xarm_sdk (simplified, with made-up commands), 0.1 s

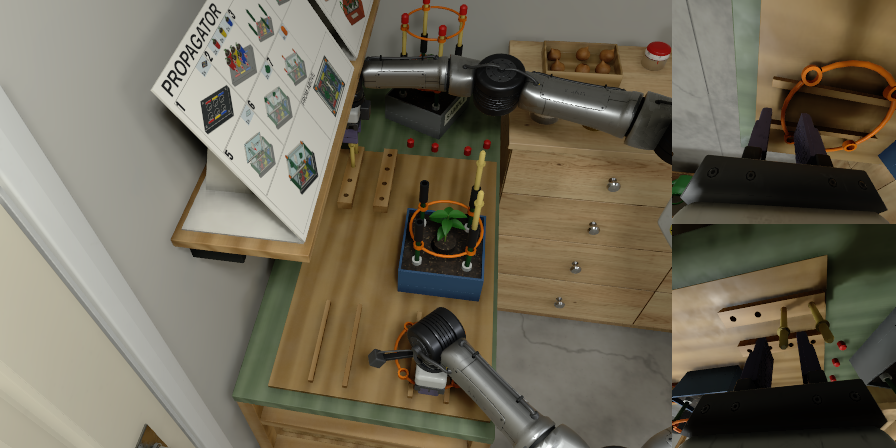R 680 -514 149, 0 0 -100, -26 -97 0, 32. L 587 104 63, 0 1 -100, -26 -97 -1, 30. Base. Camera 726 545 1093, 1 -63 -77, -100 7 -7
right.set_servo_cartesian([679.8, -513.8, 149.0, -179.8, 0.2, -15.1])
right.set_gripper_position(288)
left.set_servo_cartesian([587.2, 103.8, 63.1, -179.6, -0.1, -14.8])
left.set_gripper_position(275)
base.move(0.0, 0.0, 0.0)

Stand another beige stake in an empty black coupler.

right.set_servo_cartesian([682.0, -514.1, 128.0, -180.0, 0.0, -15.0])
left.set_servo_cartesian([586.2, 103.0, 62.7, -179.7, -0.1, -14.9])
base.move(0.0, -0.1, 0.0)
